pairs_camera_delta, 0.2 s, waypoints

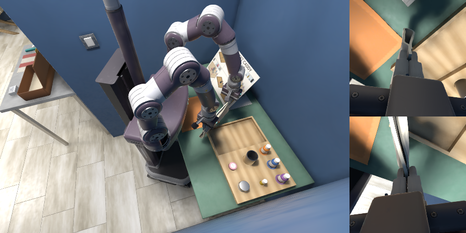R 170 63 902, 9 54 84, 77 50 -40, 6. L 312 -82 980, 8 54 84, 77 51 -39, 5. Base. Camera 973, -7 -54 -84

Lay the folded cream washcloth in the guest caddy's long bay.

R: position x=+6 y=-6 z=+5 rotation rx=+0.3 ry=+2.1 rz=+3.4 grip=-2 | L: position x=+17 y=+3 z=-1 rotation rx=+0.3 ry=+2.1 rz=+3.4 grip=-5 | base forward=+0 left=+0 turn_left=+0.0
